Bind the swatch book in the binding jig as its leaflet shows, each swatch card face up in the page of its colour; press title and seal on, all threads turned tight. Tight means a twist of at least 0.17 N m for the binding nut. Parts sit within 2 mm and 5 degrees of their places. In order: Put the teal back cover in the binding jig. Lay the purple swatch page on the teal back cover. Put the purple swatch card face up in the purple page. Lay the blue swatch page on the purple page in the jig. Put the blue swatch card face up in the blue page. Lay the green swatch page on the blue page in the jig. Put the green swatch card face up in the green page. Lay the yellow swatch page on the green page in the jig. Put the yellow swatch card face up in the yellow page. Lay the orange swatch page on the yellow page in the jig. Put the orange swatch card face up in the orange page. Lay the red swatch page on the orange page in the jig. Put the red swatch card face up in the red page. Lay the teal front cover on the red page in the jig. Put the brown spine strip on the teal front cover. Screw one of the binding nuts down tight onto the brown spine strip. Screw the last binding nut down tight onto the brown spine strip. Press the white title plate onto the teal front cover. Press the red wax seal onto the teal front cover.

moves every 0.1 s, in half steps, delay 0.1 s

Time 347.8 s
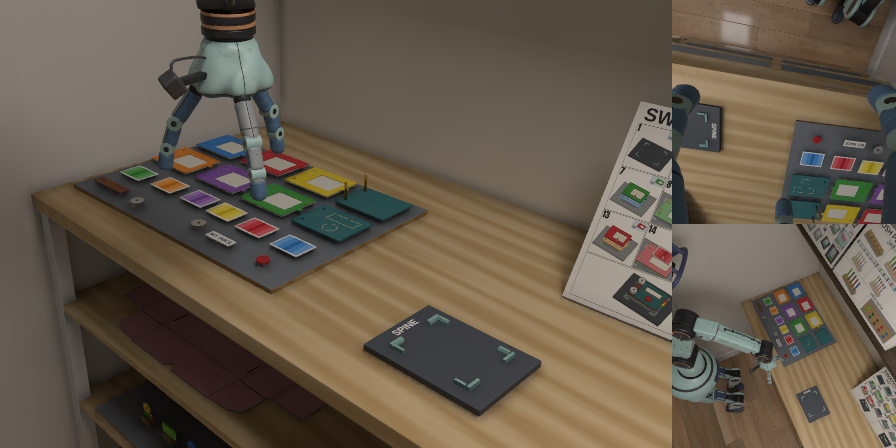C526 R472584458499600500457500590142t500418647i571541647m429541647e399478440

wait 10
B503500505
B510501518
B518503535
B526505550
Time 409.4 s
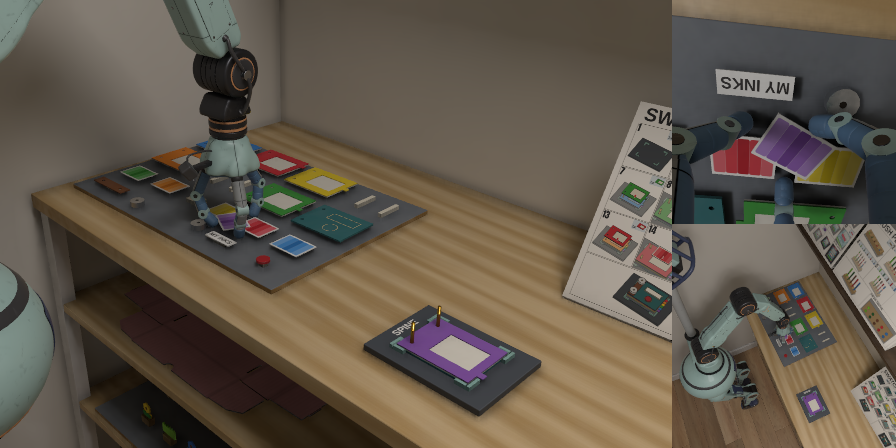C526 R460638529500600498461501592064t500462647i528516646m456525647e432500496

R498478499
R500486500
hold
hold
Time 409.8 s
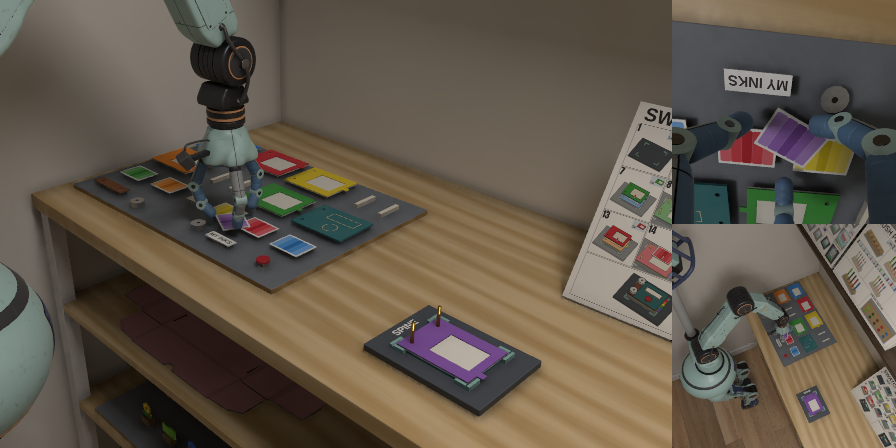C526 R460634529500600498461501592064t500462647i528516646m456525647e430497494

R499502502502504501500t500498495i506503495m505497500
R501504504502508501500t500499494m510494493
R500508506500512500500i505503495m510494493
R500508508500514500500t500501498i501501499m504498500
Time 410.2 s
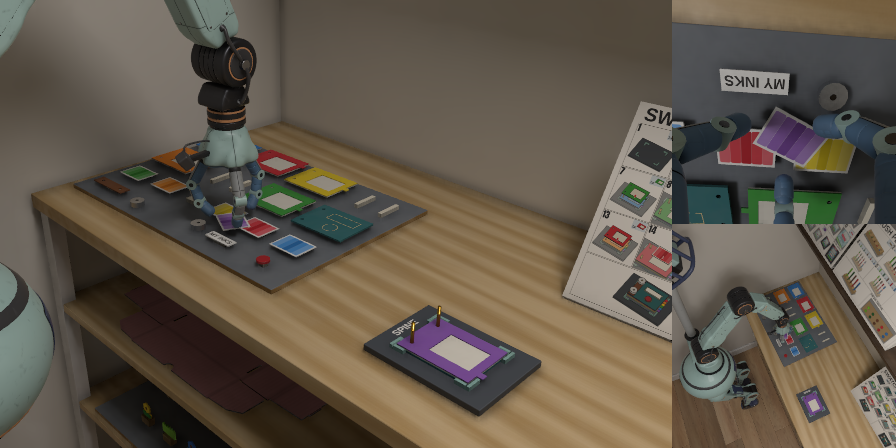C526 R460634530499600499465501594062t500462642i532518642m463521644e431498495

R500508508502514501500t500510496i489494494m510494502
R500506506502512501500t500502499i499499499m503498499
Rt500506498i492495497m512493493
Rt500509498i489494496m516491489
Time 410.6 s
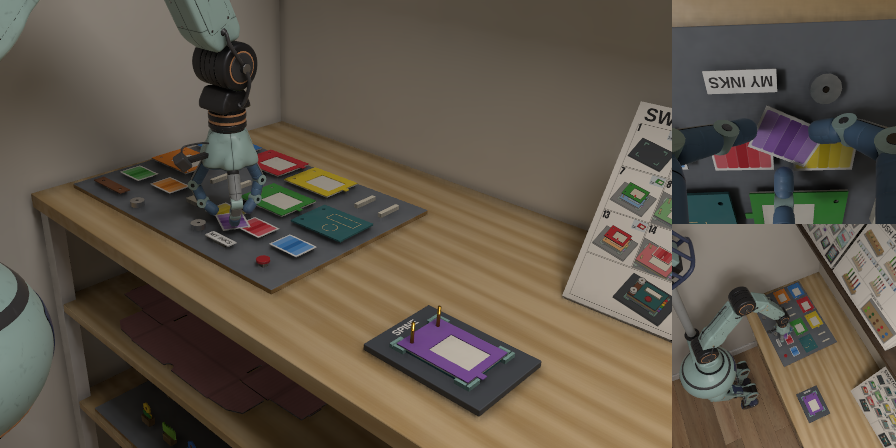C526 R460636531499600500474500596050t500467639i527516639m471517642e431499496

Rt500496500i505503500m496503498
hold
hold
hold
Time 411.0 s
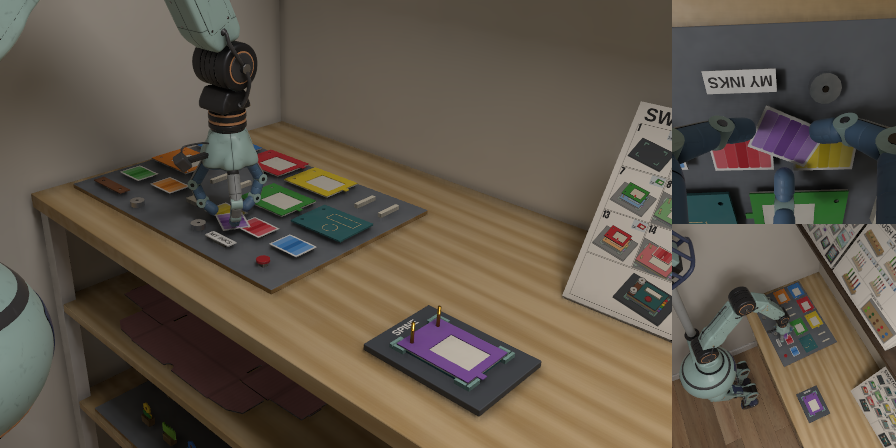C526 R460636531499600500473500596052t500464639i529517639m471517638e431499496

Rt500500499
hold
Rm499500500
Rt500499500
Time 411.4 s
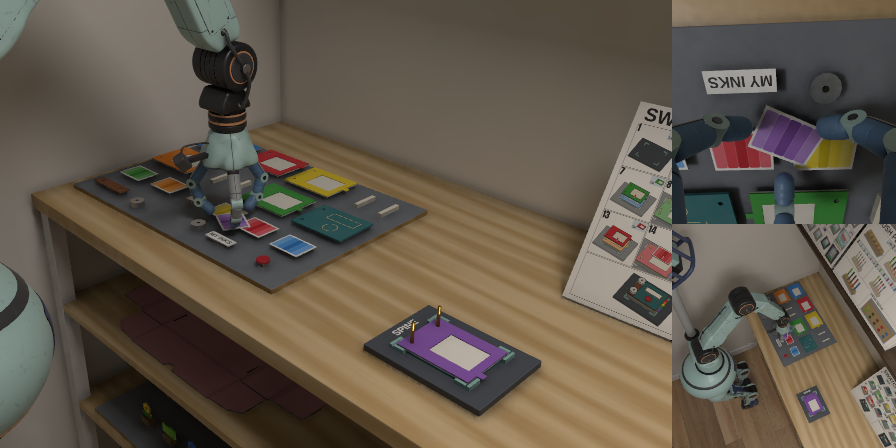C526 R460636531499600500473500596058t500464639i532519639m468519639e431499496

Rt500499501
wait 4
R500508500
R498514499
R498516499
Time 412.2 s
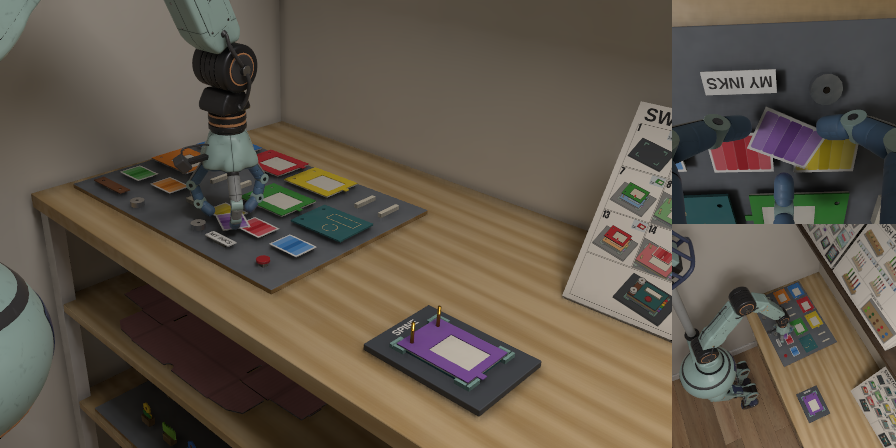C526 R460637531499600500473500596059t500463639i532519639m467519639e431499496

R500512500
R500510500
R500508500
hold
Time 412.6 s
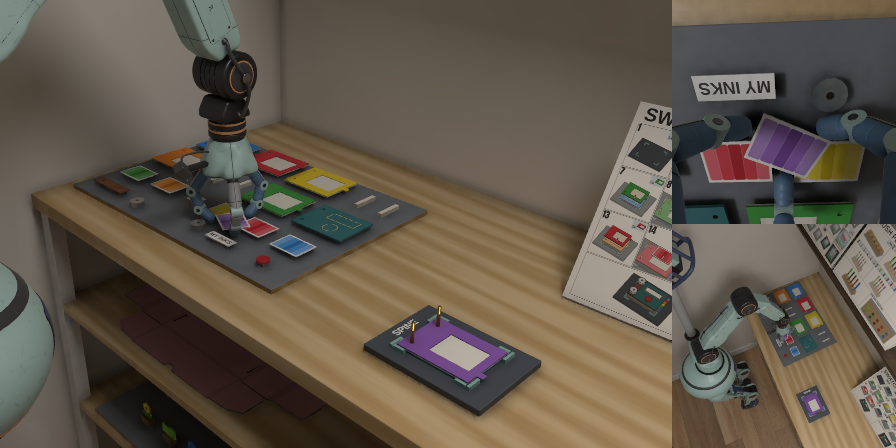C526 R460640531499600500473500596059t500463639i532519639m467519639e433501498

R500502500
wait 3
Rt500504496i496498494m504497494
Rt500505493
Ri496498495m504498495
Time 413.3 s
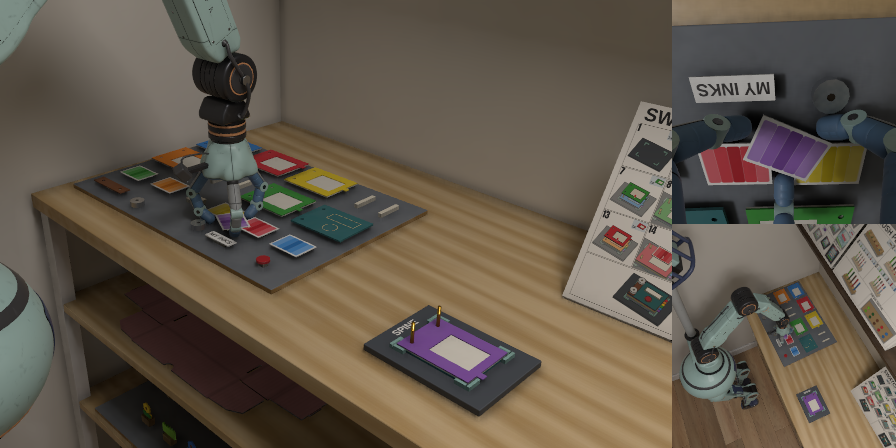C526 R460640531499600500473500596057t500463639i532518638m468518638e433502498

Rt500502497i497498498m503499498
Rm502499499
Rt500501500
Rt500500503m502499499
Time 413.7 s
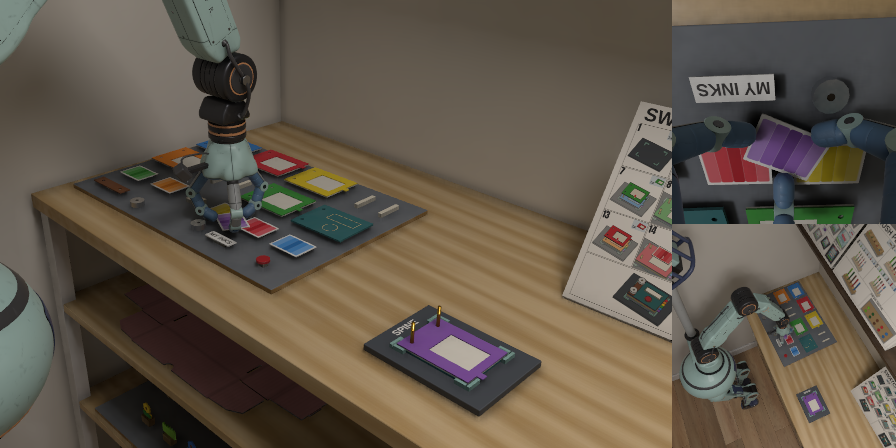C526 R460640531499600500473500596048t500468633i528516633m472516633e433502498

Ri497499499m503499499
Ri496498498m505498498
Rt500501499i495498498
Rt500502498m505498499
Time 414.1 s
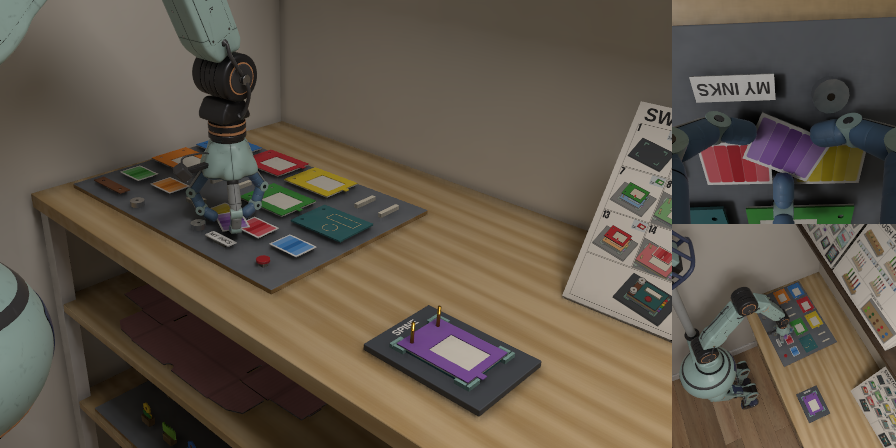C526 R460640531499600500473500596047t500467636i527515633m473515632e433502498

R500502500i495498498
hold
R500502500
hold
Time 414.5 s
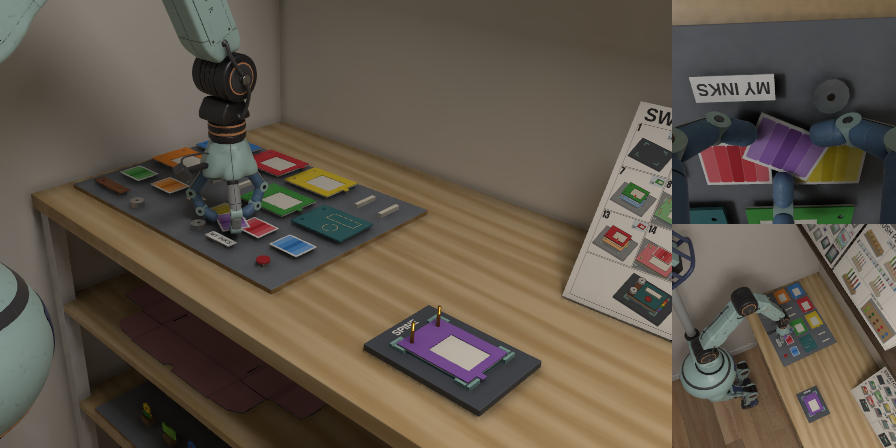C526 R460640531499600500473500596047t500468634i527515633m473515633e433502498

hold
R500498500
R500492500
R500484500
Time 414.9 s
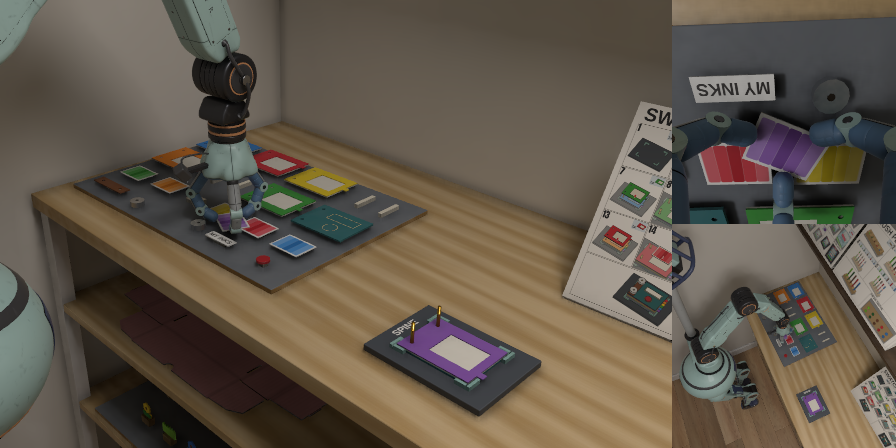C526 R460640531499600500473500596046t500468634i527515633m473515633e433502498

R500480500
R500480500
R500484500
R500490500
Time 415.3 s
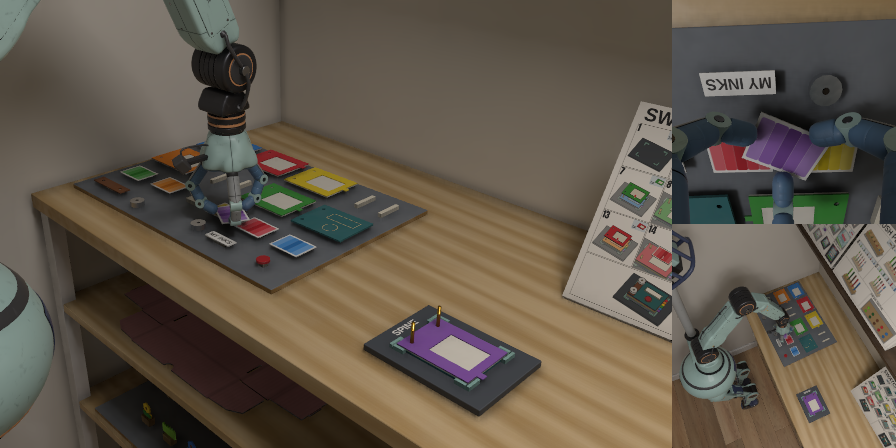C526 R460636531499600500473500596046t500468634i527514633m473514633e431499496

hold
hold
hold
R501482498
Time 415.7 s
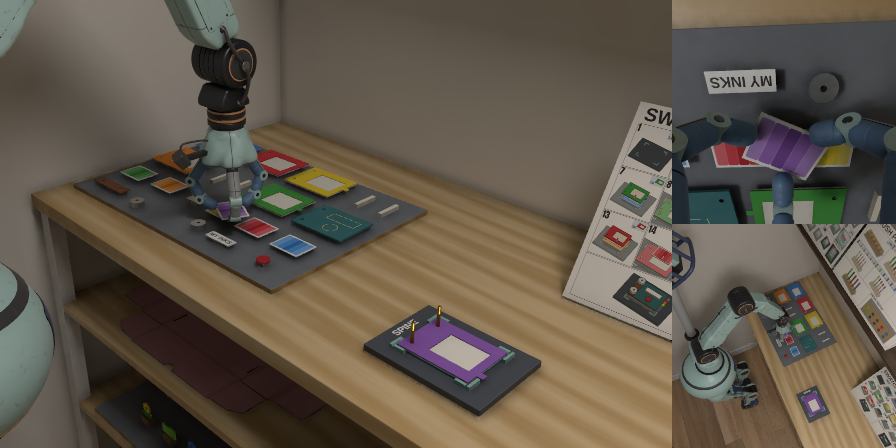C526 R460635531499600500473500596046t500468634i527514633m473514633e431498495

R505464495
R521458477500498500500
R541462455498494499500
R557478435498490499500
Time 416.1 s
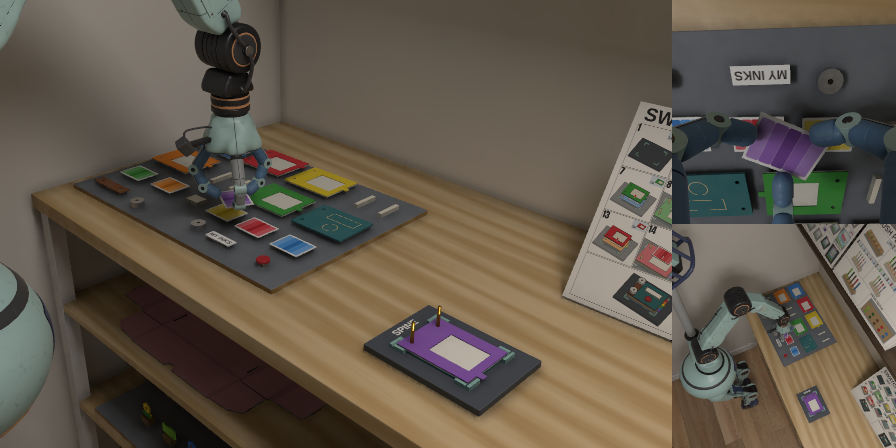C526 R463627527499600500472500596046t500468634i527514633m473514633e429495491

R568492423500490500500
R574500419500490500500
R576500417498490499500
R576500417498488499500
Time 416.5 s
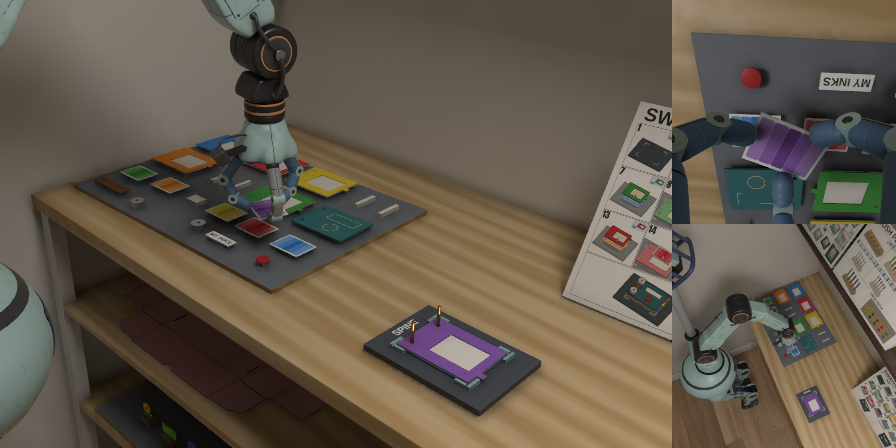C526 R478626511499600500465499594046t500468634i527514633m473514633e434493483

R576500417499488498500
R574500419499490498500
R574498419498490499500
R574500419498488499500
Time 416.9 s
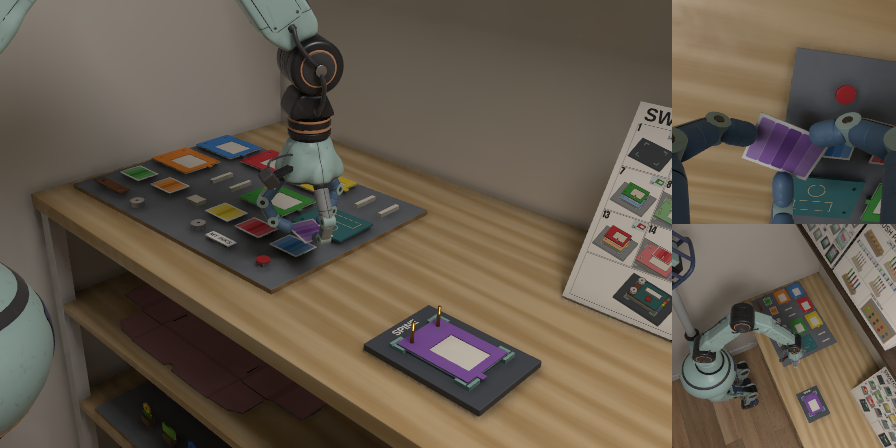C526 R495625493499600500457499590046t500468634i527514633m473514633e442495475

R574500417499488498500
R574500419499490498500
R574500417498490499500
R574500417498488499500
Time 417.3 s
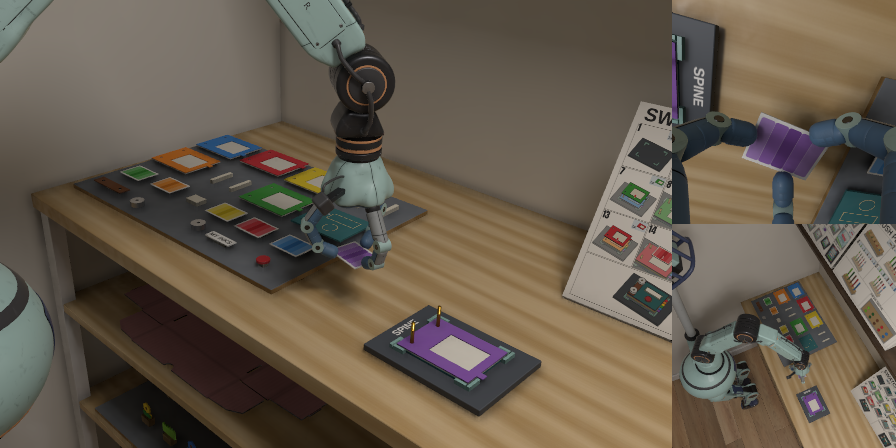C526 R512625475499600500449500586046t500468634i527514633m473514633e451499467

R574500419499488498500
R574498419499490498500
R573498420498490499500
R568500425498490499500
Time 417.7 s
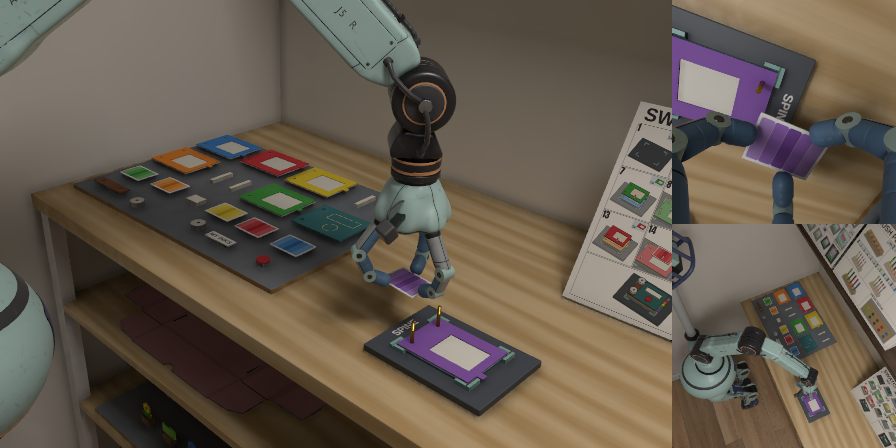C526 R528625457499600500442500581046t500468634i527514633m473514633e460507458

R560502433499492498500
R545500448499494498500
R533500463498494499500
R517500482
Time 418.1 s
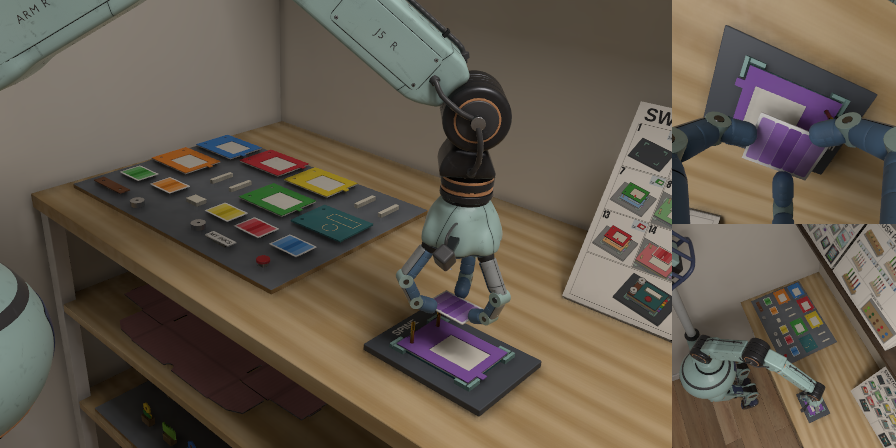C526 R540625444499600499437500578046t500468634i527514633m473514633e466515450

hold
hold
R498500501501500498500
hold
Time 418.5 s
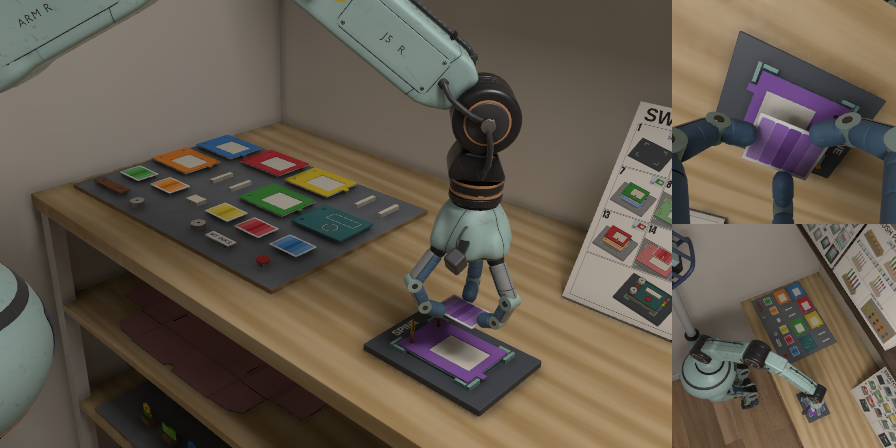C526 R541625443500600499436501577046t500468634i527514633m473514633e468517449

R500500500
hold
hold
R502516501
R504532501
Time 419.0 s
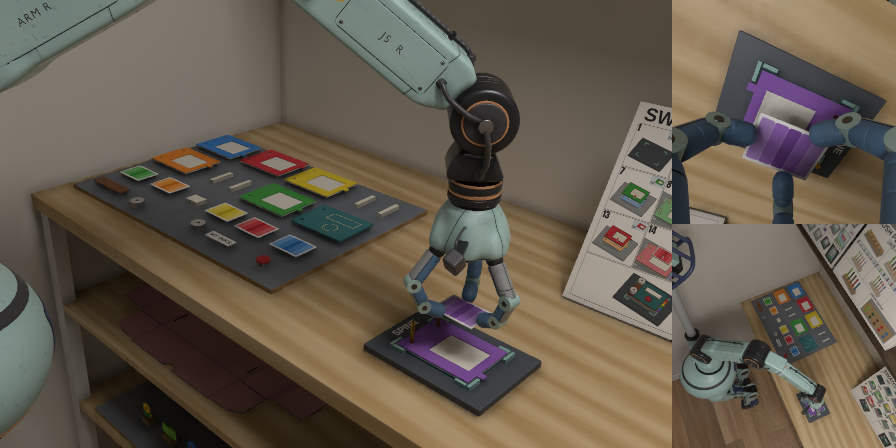C526 R541625443500600499436501577046t500468634i527514633m473514633e467517449

R503544503
R503548503
R502544501499500502500
R502532501
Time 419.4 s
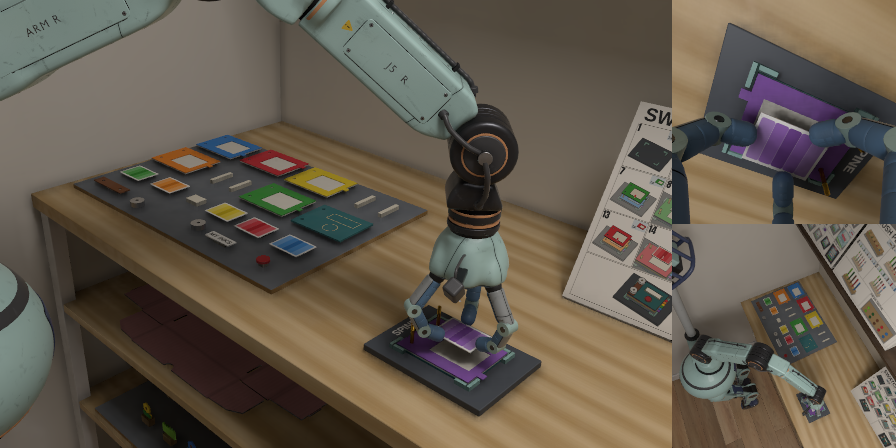C526 R542635443500600499436501577046t500468634i527514633m473514633e471522449

R500518500
hold
hold
hold
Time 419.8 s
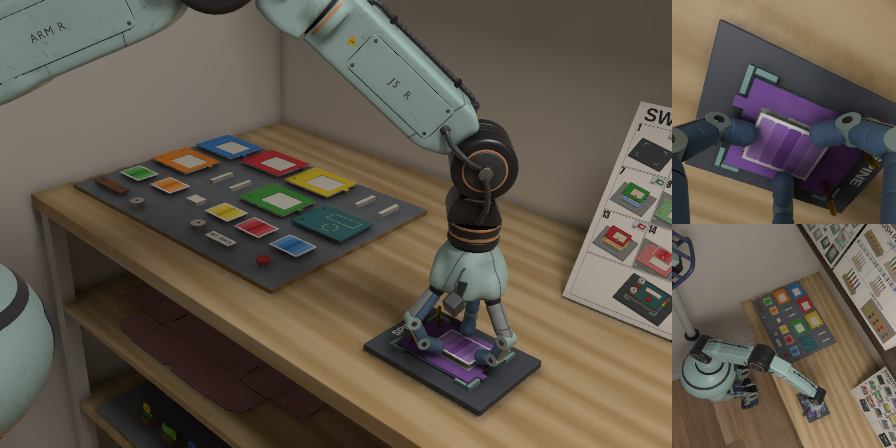C526 R542638443499600499436500577046t500468634i527514633m473514633e472525449

hold
R500504500
R502508499
R502506499
hold
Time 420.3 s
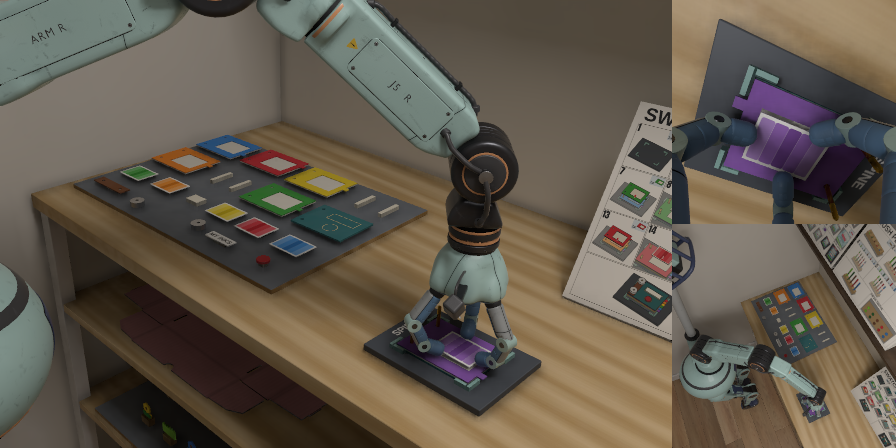C526 R542640443499600499436500577046t500468634i527514633m473514633e472526449

hold
Rm504499498
Rt500501499i497500500m502500500
Rt500499502i501502503m498502503
Rt500497502i504503504m496503504
Rt500496503i505503504m495504504
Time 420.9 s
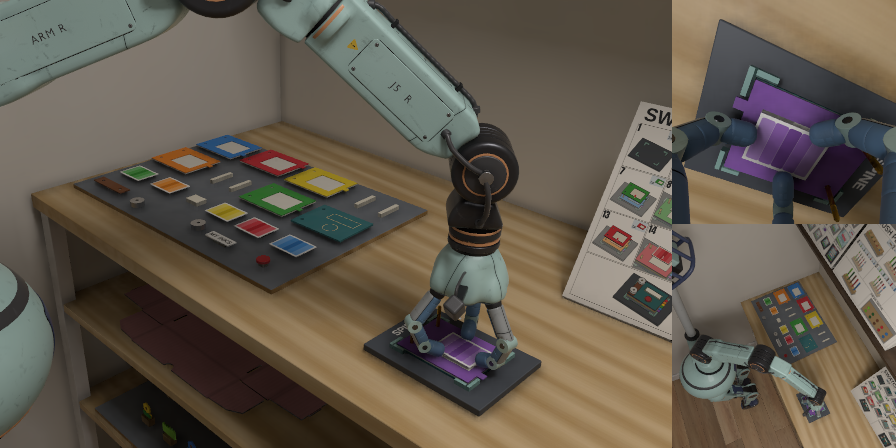C526 R542639443499600499436500577046t500468634i527515633m473515634e472526449

hold
R500502500i502502502
Rm497502502
Ri502502501m497502502
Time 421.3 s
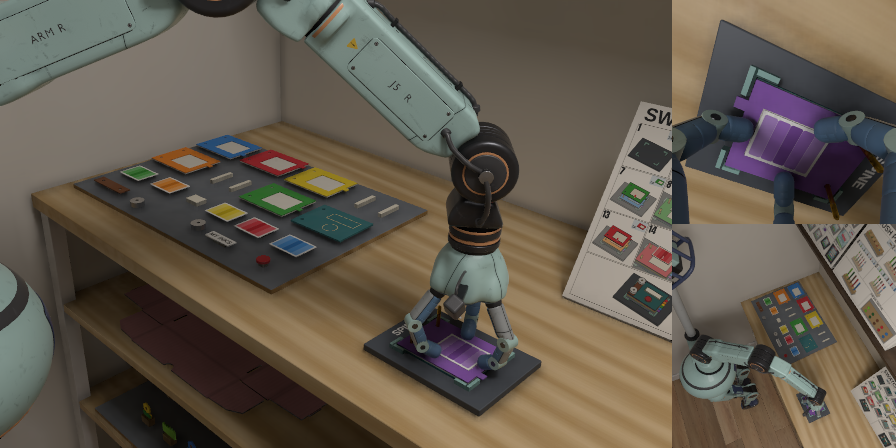C526 R542639443499600499436500577054t500464637i530517637m470517636e472526449

R498500499m496502502
R498494499i502502501
R499488502i501500500
R500484500i500499500m500501500
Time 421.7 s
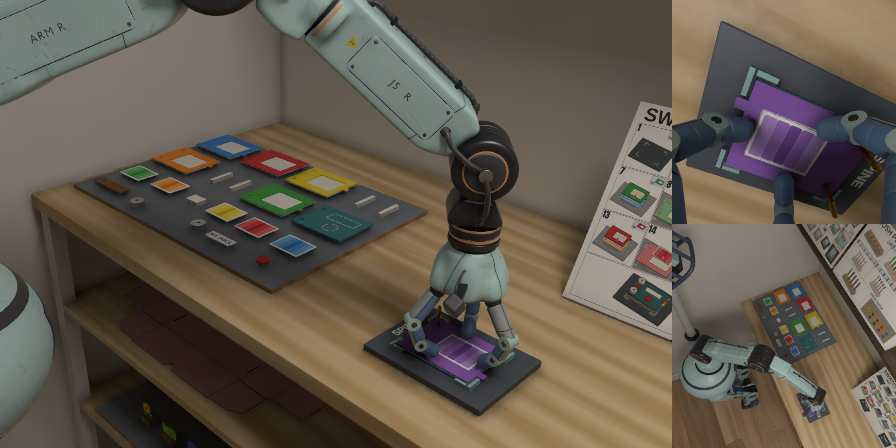C526 R542638443499600499436500577058t500464637i532519638m468519638e472525449

R500486500m502499499
R502492501
R502496501i499500500
hold
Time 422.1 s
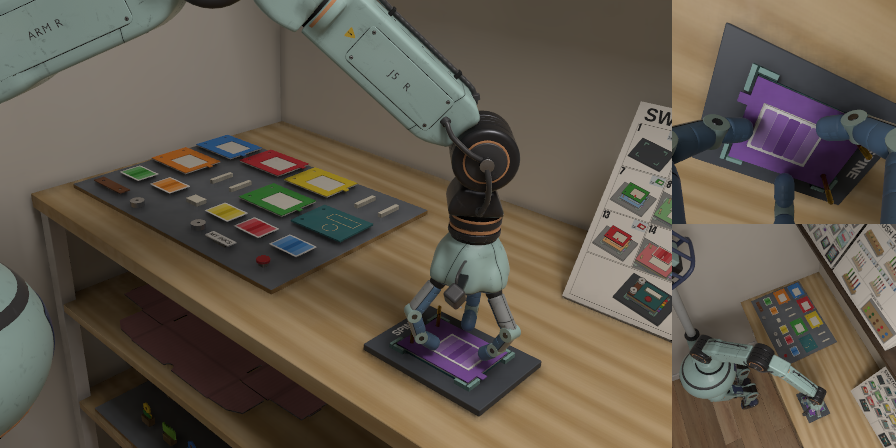C526 R542636443499600499436500577057t500464637i532518638m468519638e471524449

hold
hold
R500502500500496500500
R499504502500492500500
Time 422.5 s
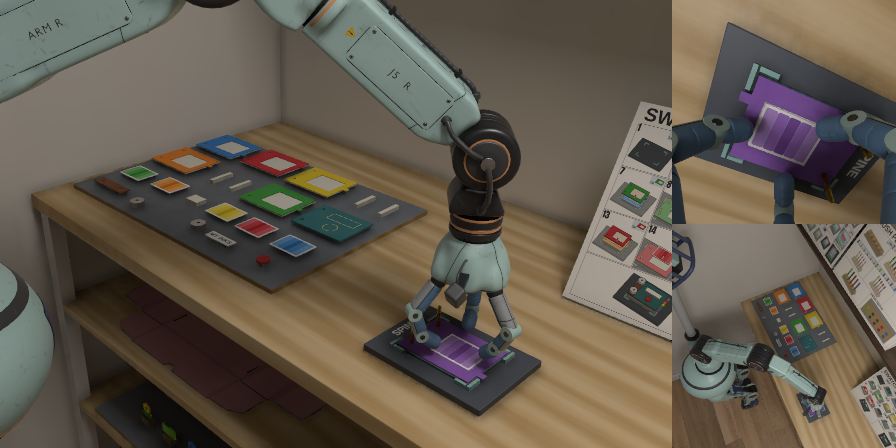C526 R542636443499600499436500577056t500464637i531518638m469518638e471524449

R499506502502488499500
R499506502502486499500
R500512500500490500500
R500516500
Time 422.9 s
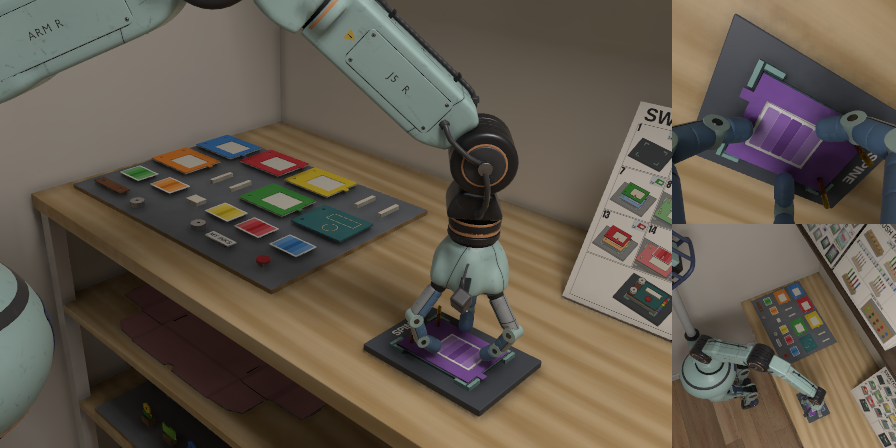C526 R542637444500600500429500571056t500464637i531518638m469518638e471524449

R499514502
R499510502
hold
R500506500
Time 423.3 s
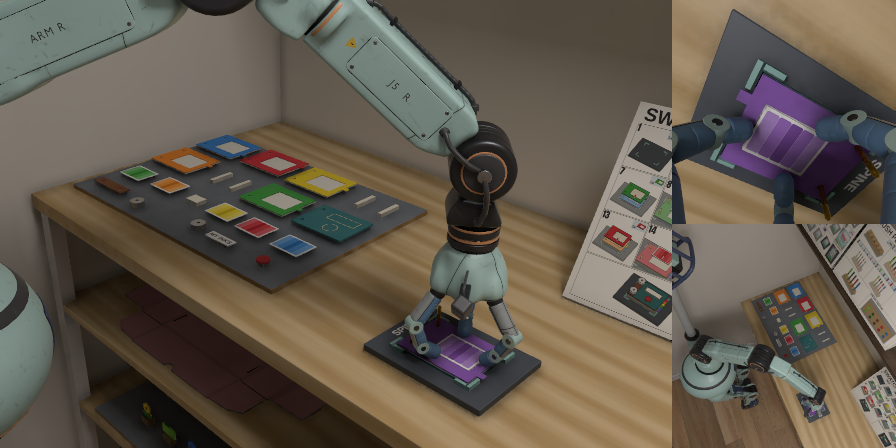C526 R542639444500600499429500570056t500464637i531518637m469518637e472525449

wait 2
R500508500t500504496i495498495m505498495
R500510500
Rm504498496
Rt500502499i498499499
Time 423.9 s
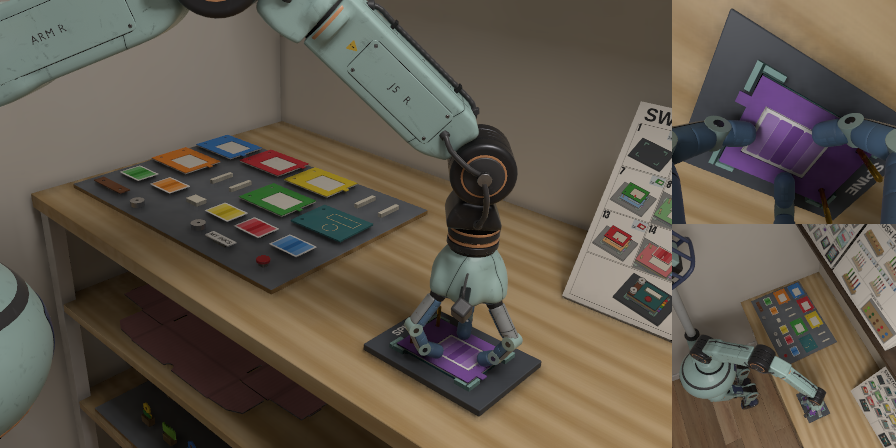C526 R542640444500600499429500570048t500468633i527516633m473516633e472526449

Rt500500501m501499499
Rt500498503i499499499m502498499
Rt500499502i498499499
Rt500499501m502499500
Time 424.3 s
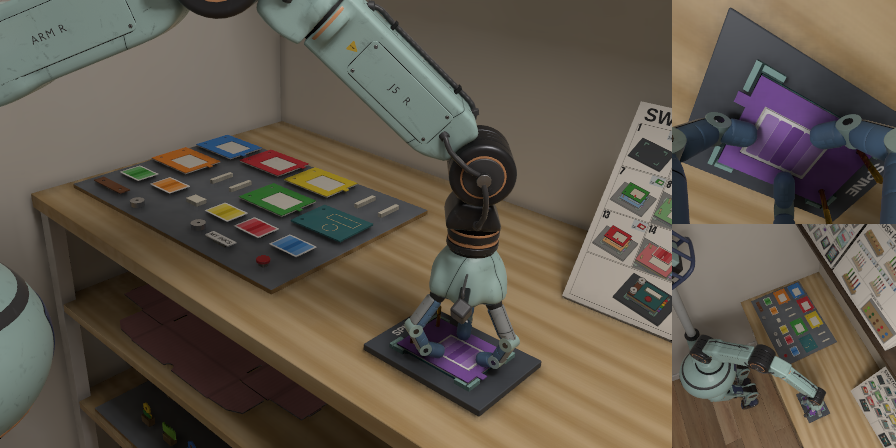C526 R542640444500600499429500570045t500468634i526515632m474515632e472526449

Rt500500499i499499500
Rt500499500i501500502m499501502
Rt500497502i504502504m496502504
Rt500496503i506503505m494503505
Ri506503505m494503505
Rt500496502i506503504m494504504
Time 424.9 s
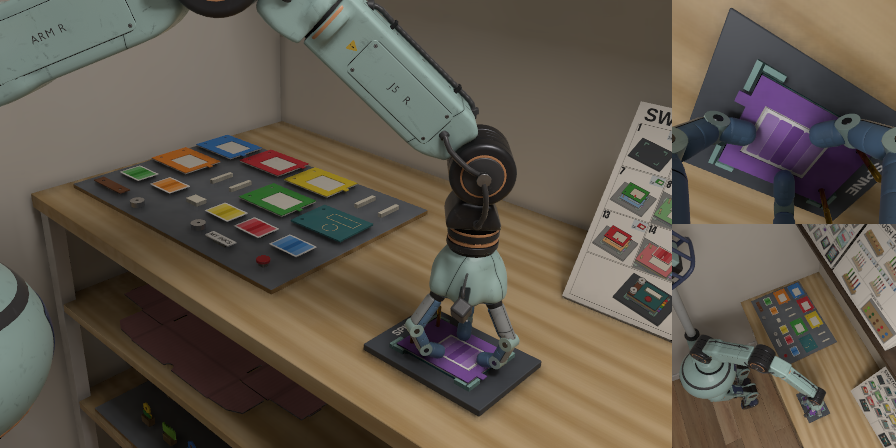C526 R542640444500600499429500570047t500467635i527515634m473515634e472526449

Rt500496502i506504504m494504504
Rt500497500i506504503m493504503
Rt500499499i506504503m493504503
Rt500501497i507504503m493504503
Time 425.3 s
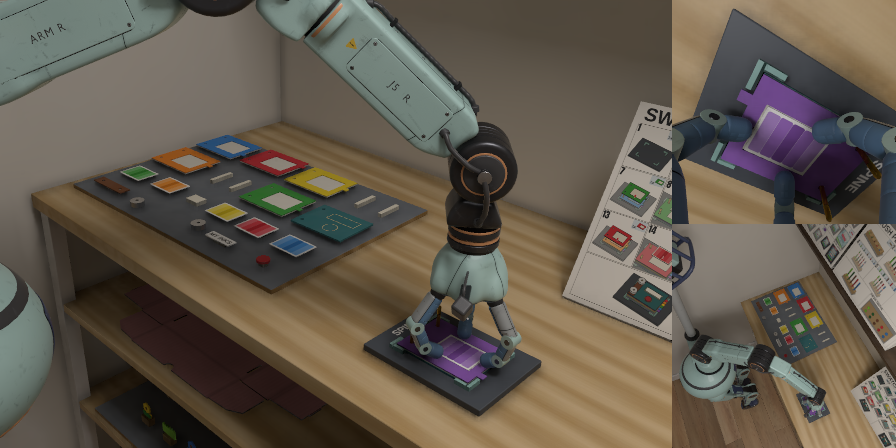C526 R542639444500600500429500570053t500463637i529517637m471517637e472526449

Rt500502500m493503503
R498504499i507503503m493503503
R498500499t500500502i507503503
R498494499m494503502
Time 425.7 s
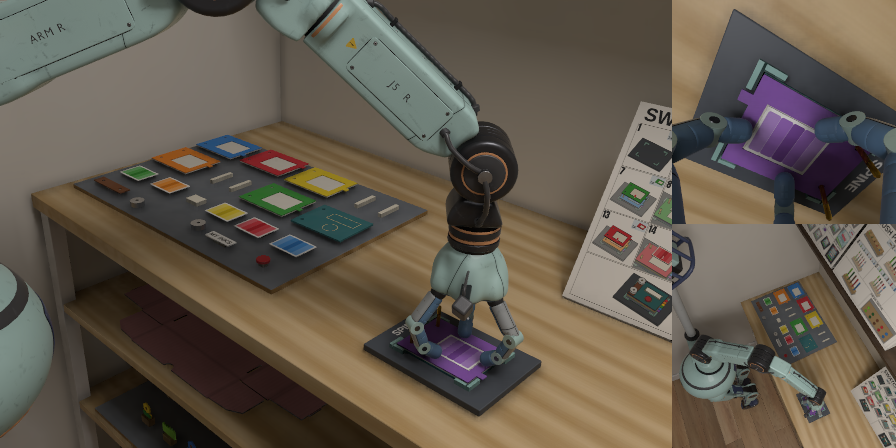C526 R542639444500600500429500570056t500464636i531518638m469518638e472525449

R500488500t500500501
R500488500i499500499m501499499
R500492500i496498498m504498498
R500496500i495498498m505497498
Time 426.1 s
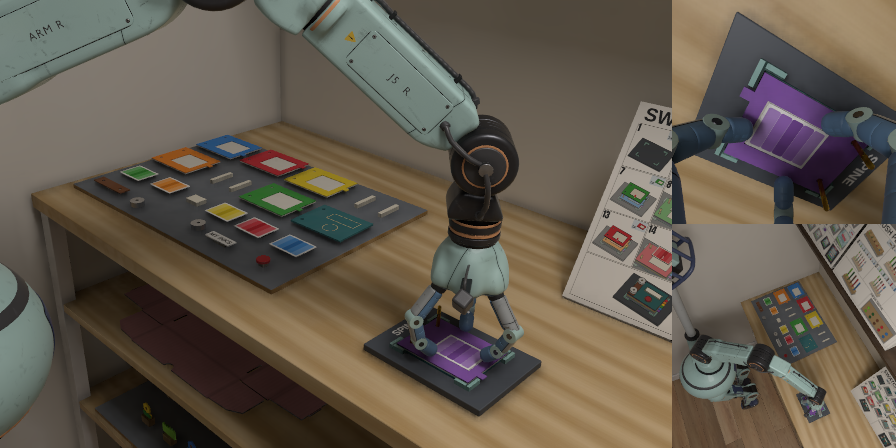C526 R542637444500600500429500570064t500464637i536520640m464521639e472524449

hold
hold
R500480500t500500499i498499499m502499499
R499462504t500501501i496497498m505498498
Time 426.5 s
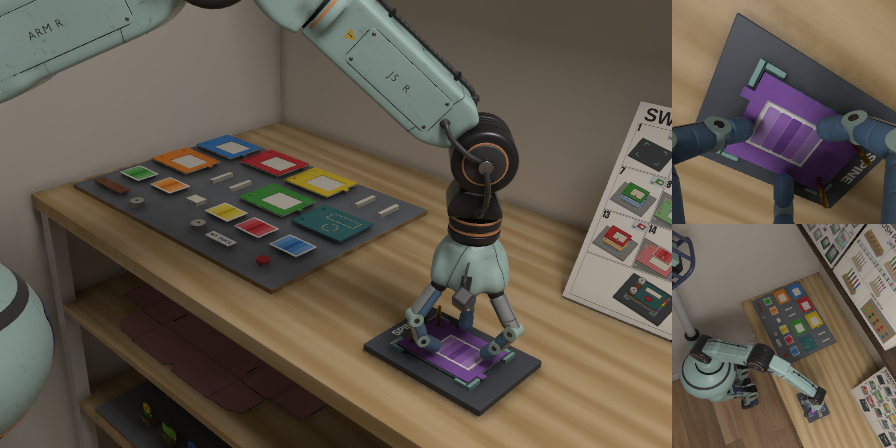C526 R542636444500600499429500570057t500464637i532519638m468518638e471524449

R489450516t500500501i499499499m501500499
R478452535500502500500t500500499
R464470563502504501500t500500499
R452490584502506501500
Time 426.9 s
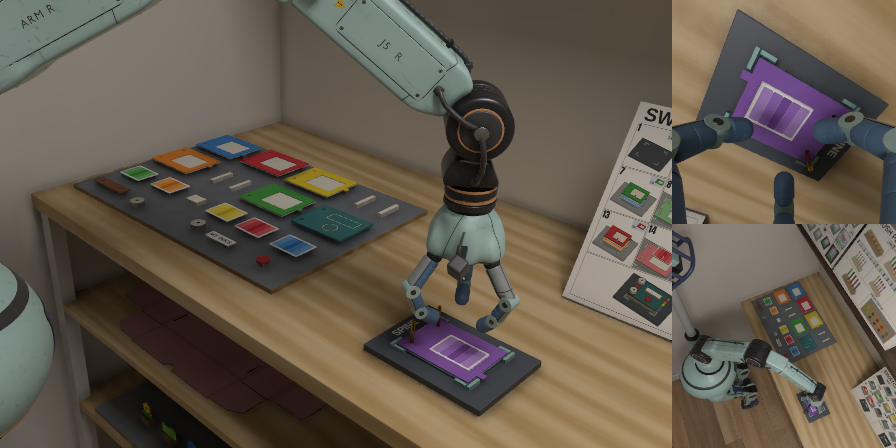C526 R540627447500600499429501571053t500465638i530517636m470517636e467516451

R448498594502508501500
R448500594502508501500
R446502593502508499500
R445500595502508499500
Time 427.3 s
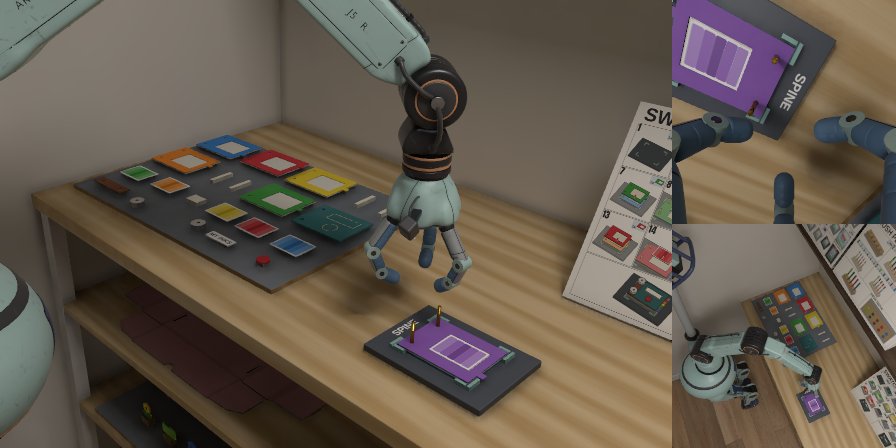C526 R529625467501600500433500574054t500465637i530517636m470518636e461509461

R447500595502508501500
R448500594502508501500
R446500593502508501500
R446500591502508501500
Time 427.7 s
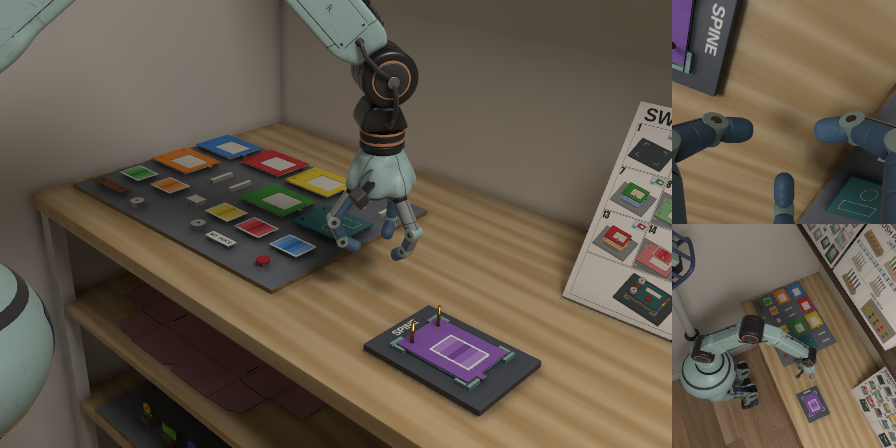C526 R517625488502600501438500579054t500465637i530517636m470518636e454504471

R448502594504508501500
R448502594504508501500
R448502594502508499500
R445504595502506499500
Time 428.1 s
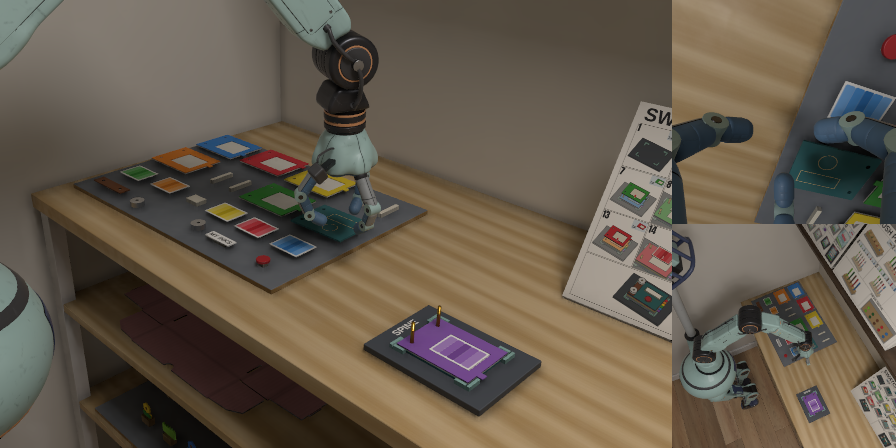C526 R505626508502600502443499582054t500465637i530517636m470518636e447502480

R446504593504506501500
R446504593504508501500
R448506594502508501500
R448506594502508499500
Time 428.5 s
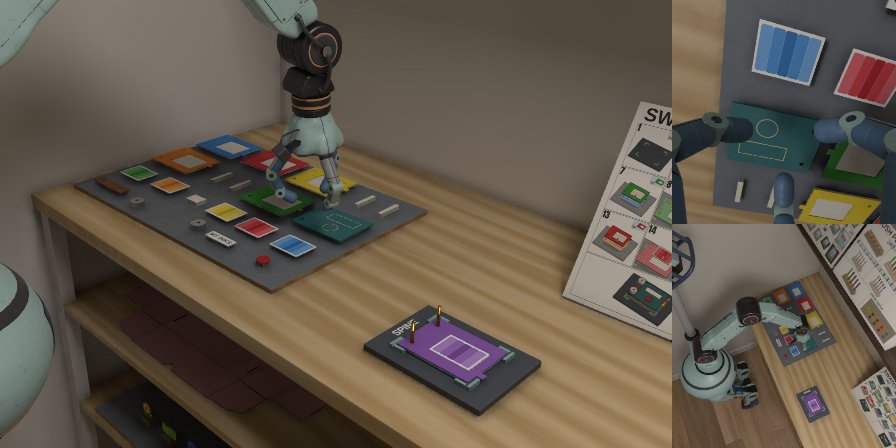C526 R492627529503600503448499585054t500465637i530517636m470518636e442502489

R446506593502508499500
R446506593502508501500
R448506594504506501500
R448506594504506499500
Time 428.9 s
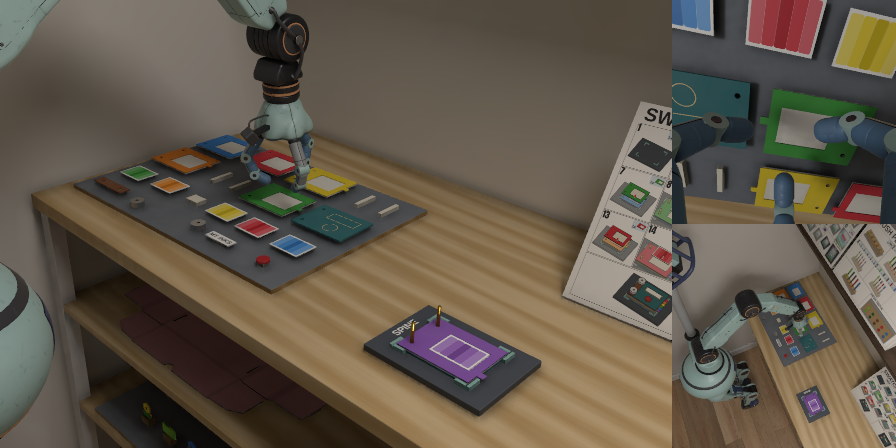C526 R480628549504600504454499589054t500465637i530517636m470518636e436506499

R446506593502508499500
R446506593502508501500
R446506593504508501500
R446506593504508499500
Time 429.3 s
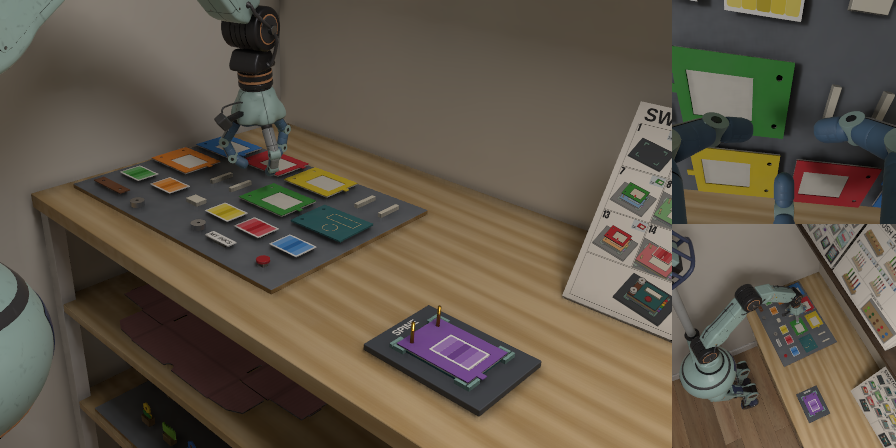C526 R469629570505600504459498591054t500465637i530517636m470518636e430511509

R448506594502506499500
R447506595502506501500
R446508593502508501500
R447506589502508499500
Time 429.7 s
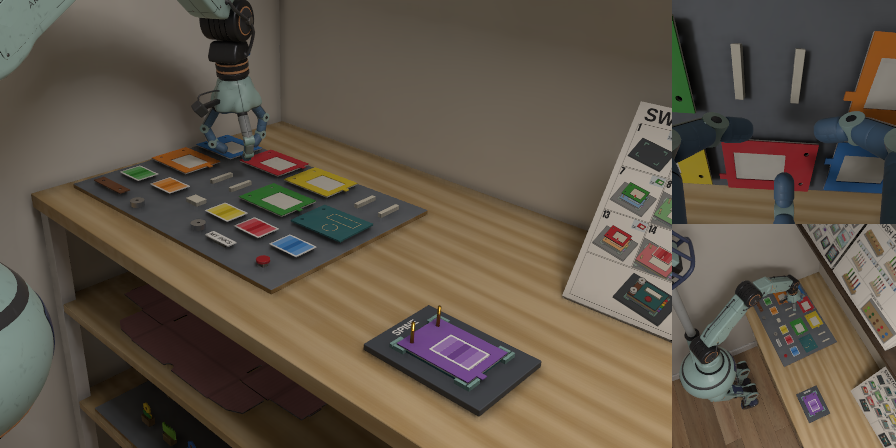C526 R456630590505600505464497593054t500465637i530517636m470518636e424521520

R453506583502508499500
R457506573504506499500
R468504558
R476502541502502501500
